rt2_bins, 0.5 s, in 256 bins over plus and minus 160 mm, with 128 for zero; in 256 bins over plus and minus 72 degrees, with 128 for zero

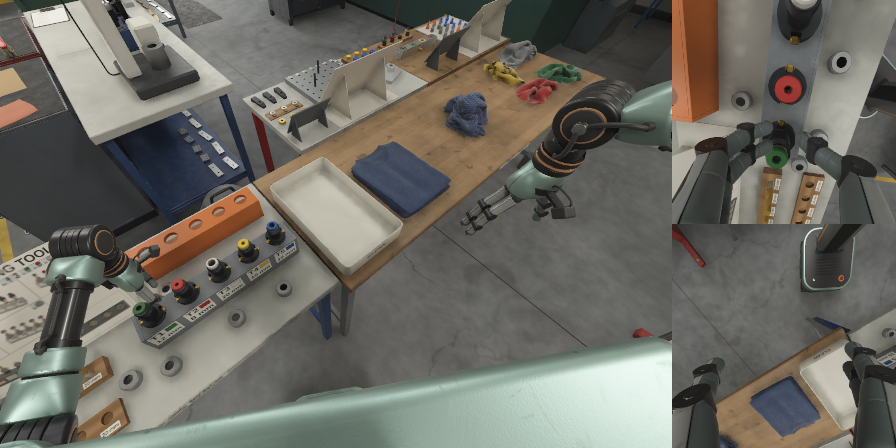R 394 -395 421, 0 0 -100, 0 100 0, 126, tips 0 -75 146, 12 74 147, -12 74 147. L 457 404 197, 0 1 -100, -80 -60 0, 24, tips 0 21 145, 12 -20 147, -12 -20 147. Base. Camera 125 -12 875, 56 -9 -82, -16 -99 0

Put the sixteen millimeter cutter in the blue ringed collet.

0 128 129 128 128 128 128 0 128 128 128 128 128 128 128 128 128 78 209 123 127 128 136 206 128 128 128 128 128 128 128 128 128 128 128 128
